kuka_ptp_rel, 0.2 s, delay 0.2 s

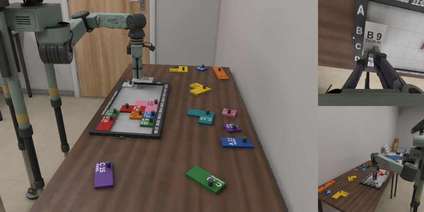R joints -98 98 77 130 75 94 -44, 528 182 74, 0 0 -100, 17 -99 0, 12. Torso joints 546. Base. Camera 764 -1048 517, -9 89 -44, 99 11 1

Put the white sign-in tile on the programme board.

PTP_REL {A1 0.04, A2 -0.99, A3 1.38, A4 0.46, A5 1.64, A6 -0.46, A7 -0.21}
GRIP(0.0)
